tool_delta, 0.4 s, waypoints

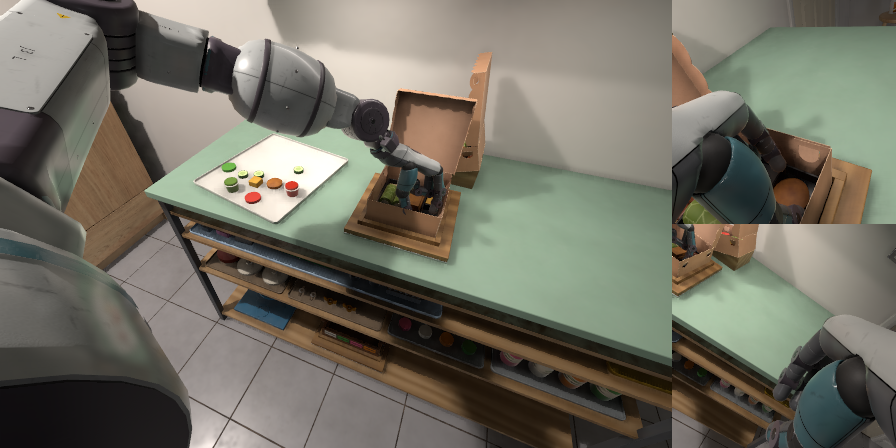R 433 248 7, 0 100 1, 37 -1 93, 22, tips 21 36 153, 30 80 154, 6 79 154. L 201 471 535, 13 93 -33, -93 1 -36, 26, tips 23 -27 153, 22 -91 154, 9 -55 80. Base. Head 44 44. Camera 540, 0 69 72, 100 0 0

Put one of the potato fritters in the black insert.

Rt500500500m500500500 L500500500500500500505t499505500i500499500m500501509 B500500500 E500500
